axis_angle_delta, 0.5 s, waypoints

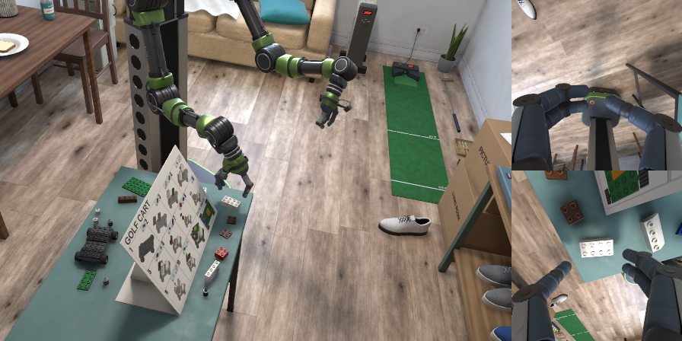R 574 -289 75, -1 0 -100, -97 -23 1, 74, tips 0 -46 146, 12 45 147, -12 45 147. L 655 154 170, 0 0 -100, 5 -100 0, 20, tips 0 19 129, 12 -18 131, -12 -18 131. Base. Camera 1269 -1211 1142, -42 64 -64, 78 62 10

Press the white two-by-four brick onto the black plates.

right position: -0.1 0.0 -2.4; rotation: -0.17 -0.98 0.05 0.4; gripper: 7.4; thumb: 0.0 0.0 0.0; index: 0.0 0.0 0.0; middle: 0.0 0.0 0.0
left position: 0.0 0.0 0.0; rotation: 0.88 0.46 -0.06 0.1; gripper: 2.1; thumb: 0.0 0.0 0.0; index: 0.0 0.0 0.0; middle: 0.0 0.0 0.0
base: 0.0 0.0 0.0
